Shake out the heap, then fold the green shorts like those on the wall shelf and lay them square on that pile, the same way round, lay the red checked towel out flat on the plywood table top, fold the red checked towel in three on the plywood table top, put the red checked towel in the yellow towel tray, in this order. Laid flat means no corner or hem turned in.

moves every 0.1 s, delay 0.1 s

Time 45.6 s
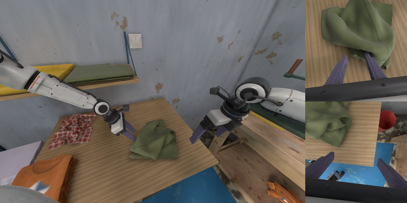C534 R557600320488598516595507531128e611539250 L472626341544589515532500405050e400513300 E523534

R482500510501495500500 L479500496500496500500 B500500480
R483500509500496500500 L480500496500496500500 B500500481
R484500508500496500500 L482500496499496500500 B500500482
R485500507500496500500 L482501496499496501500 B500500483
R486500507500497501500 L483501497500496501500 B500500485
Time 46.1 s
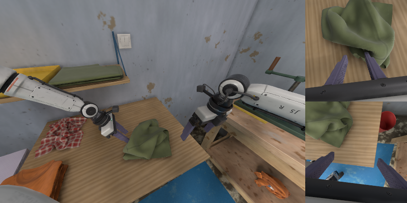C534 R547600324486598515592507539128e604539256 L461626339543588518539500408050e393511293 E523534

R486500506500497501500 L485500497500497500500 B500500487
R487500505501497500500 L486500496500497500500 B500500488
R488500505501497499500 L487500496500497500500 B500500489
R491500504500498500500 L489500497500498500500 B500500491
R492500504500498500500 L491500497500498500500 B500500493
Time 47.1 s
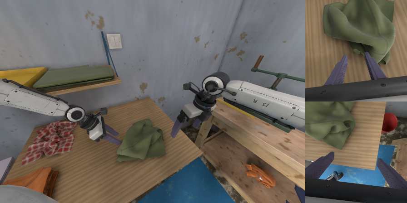C534 R536600329485598514588507547128e596539262 L450626336541589522547500412050e387510286 E523534

R499500500 L498500499
L499500500
hold
hold
hold
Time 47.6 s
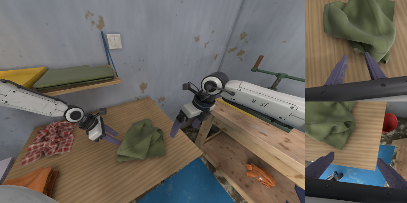C534 R536600329485598514588507547128e595539262 L449626335541588522548500412050e387510285 E523534

E502503
E509510
E513515
E512513
hold
hold
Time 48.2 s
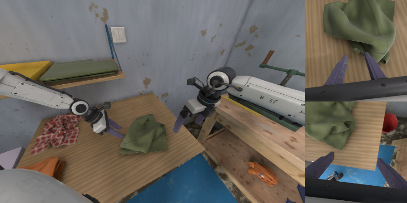C537 R540598327485598515590507543128e597538259 L454625338542589521544500410050e389509290 E525537

hold
hold
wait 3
Le493507497
Le486514493
Le483519491
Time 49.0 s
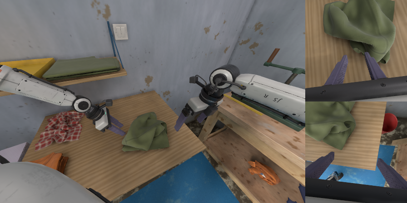C538 R541598327485598515590507542128e597537258 L455625338542589520543500410050e389509291 E526537

Le481522489
Le482525489
Le482527488
L499500500e485526489
Le488524490
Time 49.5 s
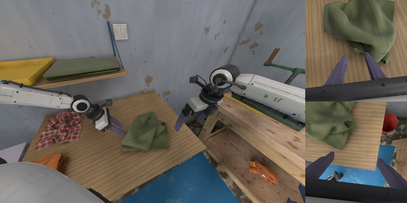C538 R541598327485598515590507542128e597538258 L455625338542588520543500410050e379522285 E526537

Le491521492
Le494517494
Le495513495
Le496513495
hold
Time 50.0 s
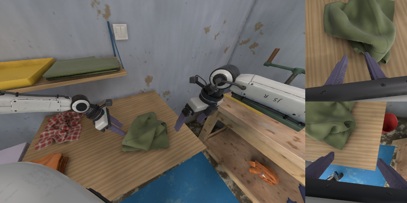C538 R541598327485598515590507542128e597538258 L455625338542588520543500410050e375533281 E526537

Le497508497
hold
Le498507499
hold
Le498505498
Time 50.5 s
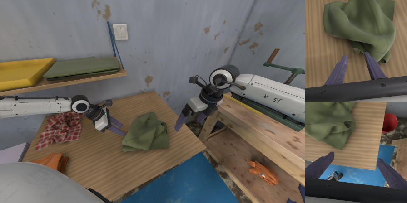C538 R541598327485598515590507542128e597538258 L455625338542589520543500410050e374537280 E526537

hold
Le498504499
hold
hold
hold
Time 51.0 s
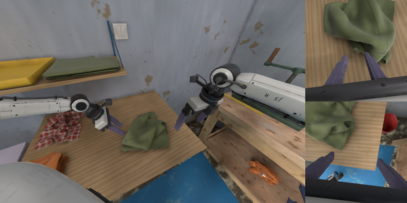C538 R541597327485598515590507542128e597537258 L455624338542588520543500410050e373538279 E526537

hold
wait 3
L501502501
L503505502
L505507503
L506508503
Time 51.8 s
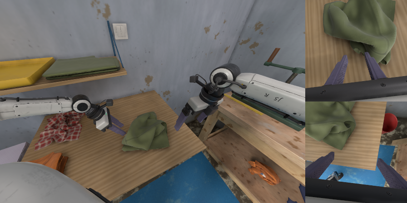C538 R541597327485598515590507542128e597537258 L456625339542589520543500410050e374539280 E526537

L506509503
L507510503
L507511503
L507511504500501500500
L507510504
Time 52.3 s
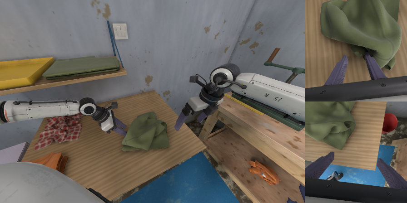C538 R541597327485598515590507542128e597537258 L459630341542589520543500410050e376544283 E526537

L506508503
L505507503501500500500
L504506502
hold
hold
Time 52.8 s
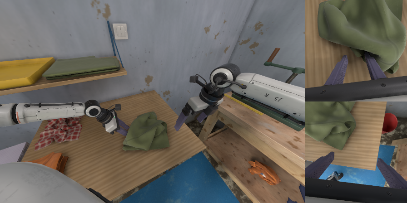C538 R541597327485598515590507542128e597537258 L462634342542588520542500409050e378548286 E526537

hold
L503504501500500500495
L506505501
L505505500
hold
hold
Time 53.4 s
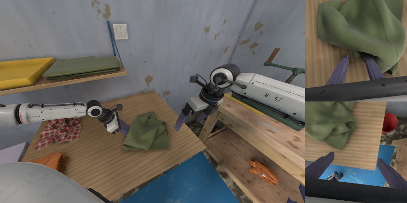C538 R541597327485598515590507542128e597537258 L464635343543588520541500409045e378549287 E526537

hold
hold
L500504500500500500489
hold
hold
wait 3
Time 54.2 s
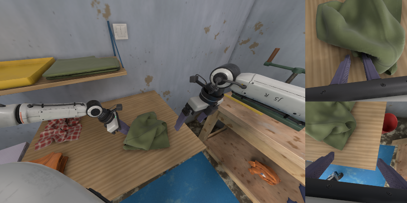C538 R541597327485598515590507542128e597537258 L464635342544588519541499409034e378549287 E526537

L499504501500499501488
hold
hold
hold
L498504501501500500489
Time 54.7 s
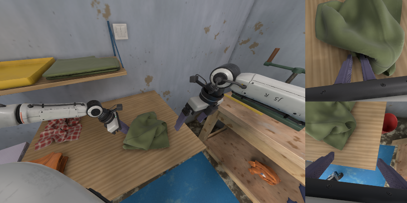C538 R541597327485598515590507542128e597537258 L465635342543588519542499409023e378550288 E526537

hold
L498504501500500501497
hold
L498504501500500501495
hold
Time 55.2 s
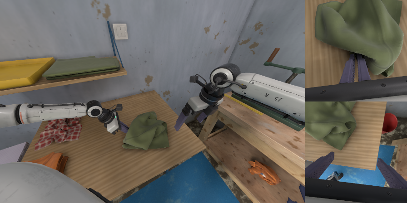C538 R541597327485598515590507542128e597537258 L465635342544588519541499409009e378549287 E526537

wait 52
L496500502
L495494503
L495488504
L496482503
L496478503500499501500
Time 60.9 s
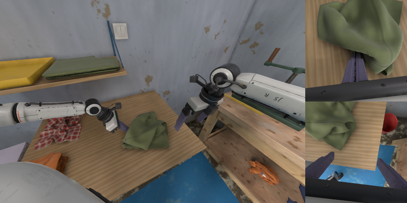C538 R541597327485598515590507542128e597537258 L463632343543588519541499409002e378548286 E526537

L495476504
L495474505
L495474504
L495474504
L495475504500500501500
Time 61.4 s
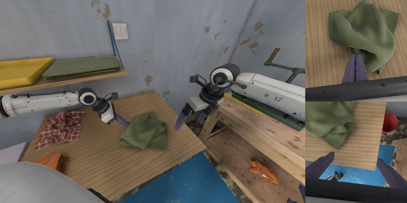C538 R541597327485598515590507542128e597537258 L461619345542588520542500409002e376543284 E526537

L495477505
L496480504
L496484503
L498488502
L499494500
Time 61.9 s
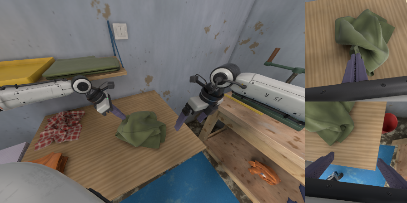C538 R541597327485598515590507542128e597537258 L458607347542589520542500409002e375541283 E526537

L500498500
hold
hold
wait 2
L505498498
L511496496
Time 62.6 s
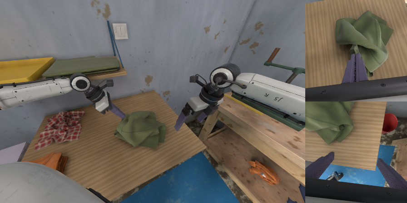C538 R541597327485598515590507542128e597537258 L458606347542589520542500409002e375541283 E526537

L518495494501500499500
L522493492
L526490491
L529488493500499499500
L531484496501494498500
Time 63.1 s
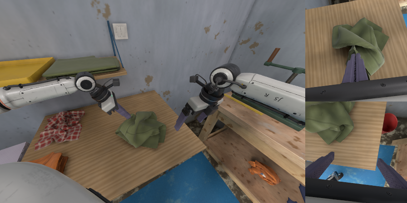C538 R541597327485598515590507542128e597537258 L468602344542588520542501409002e378545287 E526537

L530481498502490497500
L529478501502489497500
L529476502502489497500e522508523
L528475504502489497500e524505524
L526473505502489496500
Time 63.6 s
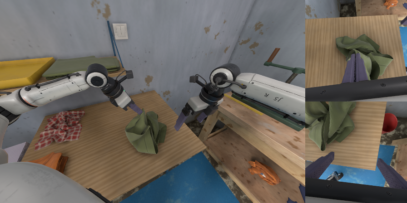C538 R541597327486598515590507542128e597537258 L484592343542586530557501418002e387551298 E526537

L523472506503489496500
L520469508505490495500
L519468509505490495500
L518467510505490496500
L518467511505490496500
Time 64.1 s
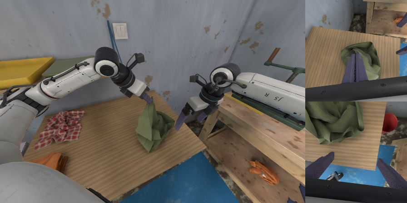C538 R541597327486598515590507542128e597537258 L497575347541580543572501431002e401552310 E526537

L517467510505491495500
L516467510505491495500
L515466509505490496500
L513465509505491496500
L511464508505493497500
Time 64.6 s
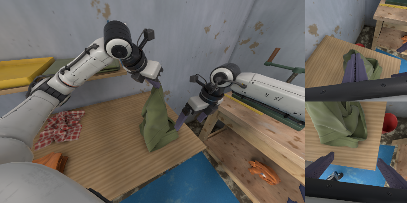C538 R541597327486598515590507542128e597537258 L506557353537573557584501445002e416547318 E526537

L507463506505494497500
L505463505505495498500
L503462505504496498500e512476502
L503462505504496498500e506469499
L502462504505496498500e504468497
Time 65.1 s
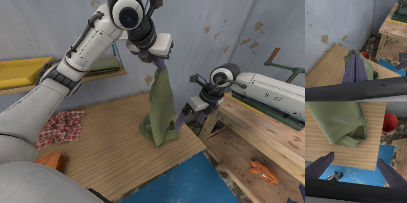C538 R541597327485598515590507542128e597537258 L509538356533567567589501455002e426537321 E526537

L502462504505496498500e504470496
L503462504504496498500e507472496
L502464504504496498500e509476496
L502468504504497498500e507478495
L502472503504497498500e503479494
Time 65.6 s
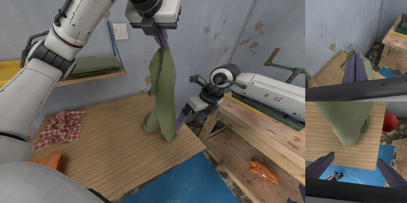C538 R541597327485598515590507542128e597537258 L511519359530561573592501461002e430521319 E526537

L501477502503498498500e503482494
L501484501
L500491501
hold
L500499500501499500500
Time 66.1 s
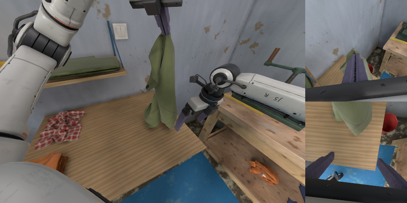C538 R541597327485598515590507542128e597537258 L511507360529557577594500465002e432513317 E526537

hold
hold
hold
hold
hold
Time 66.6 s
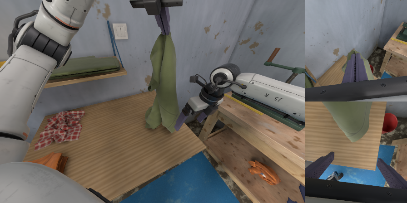C538 R541597327485598515590507542128e597537258 L511507360528557577594501465002e432513317 E526537

hold
hold
hold
hold
hold
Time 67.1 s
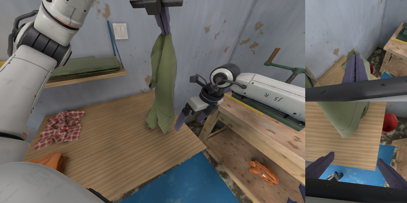C538 R541597327485598515590507542128e597537258 L511507360528557577594501465002e432513317 E526537

hold
hold
hold
hold
hold
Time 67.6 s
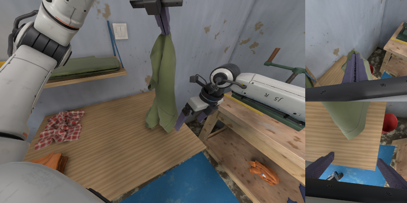C538 R541597327485598515590507542128e597537258 L511507360528557577594501465002e432513317 E526537

hold
hold
hold
hold
hold
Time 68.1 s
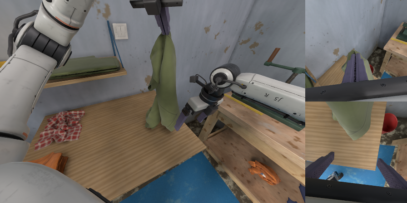C538 R541597327485598515590507542128e597537258 L511507360528557577594501465002e432513317 E526537

hold
hold
hold
hold
hold
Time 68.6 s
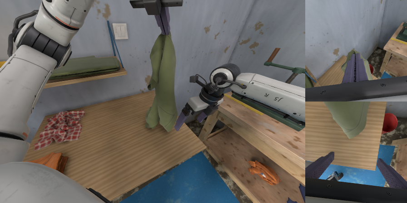C538 R541597327485598515590507542128e597537258 L511507360528557577594501465002e432513317 E526537

hold
hold
hold
hold
hold
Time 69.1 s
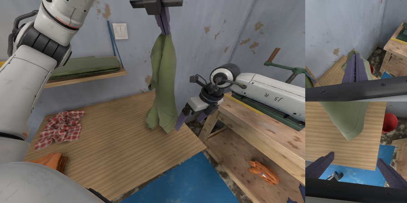C538 R541597327485598515590507542128e597537258 L511507360528557577594501465002e432513317 E526537

hold
hold
hold
hold
hold
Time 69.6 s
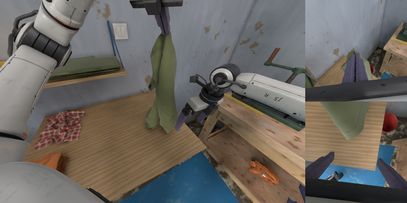C538 R541597327485598515590507542128e597537258 L511507360528557577594501465002e432513317 E526537

hold
hold
hold
hold
hold
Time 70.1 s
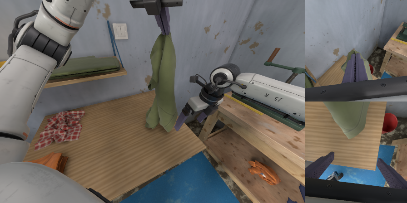C538 R541597327485598515590507542128e597537258 L511507360528557577594501465002e432513317 E526537

hold
hold
hold
hold
hold
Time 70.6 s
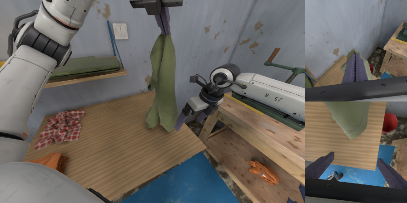C538 R541597327485598515590507542128e597537258 L511507360528557577594501465002e432513317 E526537

hold
hold
hold
hold
hold
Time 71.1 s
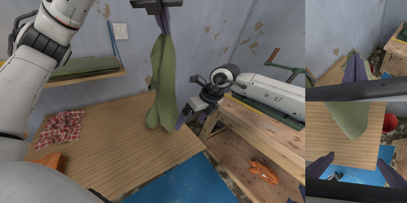C538 R541597327485598515590507542128e597537258 L511507360528557577594501465002e432513317 E526537

hold
hold
hold
hold
hold
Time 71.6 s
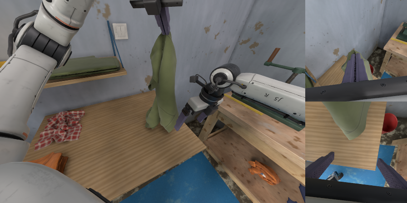C538 R541597327485598515590507542128e597537258 L511507360528557577594501465002e432513317 E526537

hold
hold
hold
hold
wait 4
R500502501501500501500
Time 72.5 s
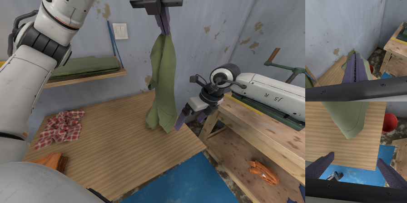C538 R541597327485598515590507542128e597537258 L511507360528557577594501465002e432513317 E526537

R500505502503499501492
R501508502506498502500
R500510503509498504484
R501512505511498505500
R501513506512497505476
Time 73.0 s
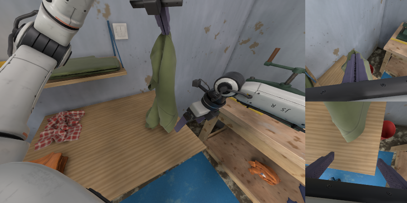C538 R542601329481595525589506545120e601540255 L511507360528557577594501465002e432513317 E526537

R501514506513497506500
R501515505514497506492
R501515505513497506500
R500514505513497506492
R500513506513497506500
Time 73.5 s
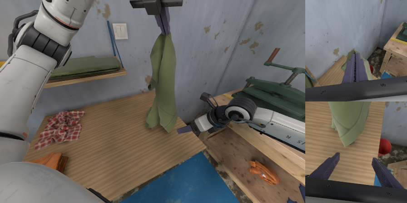C538 R542609332469584545586504552088e611550245 L511507360528557577594501465002e432513317 E526537

R501512505513497505494
R501511504512497505500
R501509503510498504500
R501507502507499503500
R500505501504499502500
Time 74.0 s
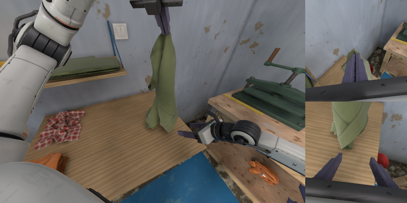C538 R542615334459569560583500556082e616560235 L511507360528557577594501465002e432513317 E526537

R500503501
R501501501501500500497
R500500500501500500497
hold
hold
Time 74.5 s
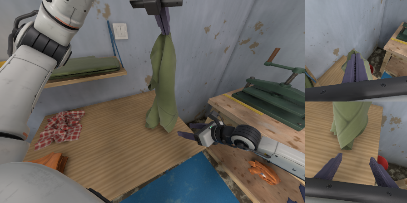C538 R543616334458567561582499557082e616562233 L511507360528557577594501465002e432513317 E526537

hold
hold
hold
R500499500499501502500
R499498500498502504500 L500498500
R499498499497504506500 L500496500
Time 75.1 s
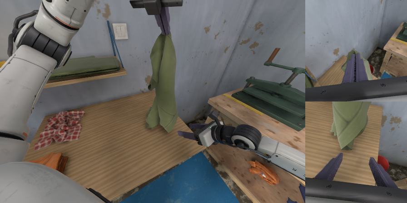C538 R542616334457567561583502556079e616562233 L511507360528557577594501465002e432513317 E526537

R499497499495506508500 L500495500501500499500
R499496499494507511500 L500495499502500499500
R498496499494508512497 L500495500502500499500
R499496499493509513500 L500495500502500499500
R499495499493508513500 L500495500502500499500
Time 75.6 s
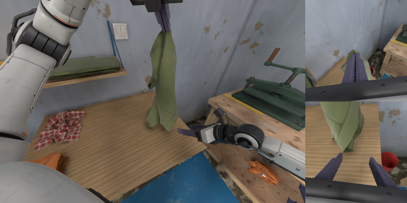C538 R542614334453564560587523544079e616564232 L511505360529555578594500465002e432512317 E526537

R498495499494508513500 L500495500
R498495499494508512500 L500494500502500500500
R498495498493508512500 L500494499
R499495499493509513500 L500495499502500499500
R499495499493509513500 L500495500502500499500
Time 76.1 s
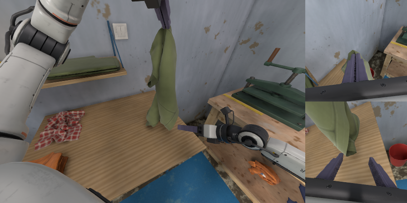C538 R541611333447560560584548525076e617566230 L511502360529553580594501465002e432512317 E526537

R498494499494508513497 L500495500502500499500
R498494499494508513500 L500494500502500499500
R499496499493508513500 L500494500502500499500
R499495500493509513500 L500494500502500499500
R499495500493509512495 L500494500502500499500
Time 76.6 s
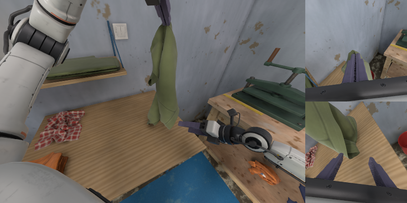C538 R540609333443555561572570504073e617568227 L511500360530550581594500465002e432511316 E526537

R498494499494508512500 L500494500
R499494499494508513500 L500494500502500500500
R499495499493508513500 L501495500502500499500
R498496499493508513500 L501495500502501499500
R498497500494509513500 L499495500502500499500
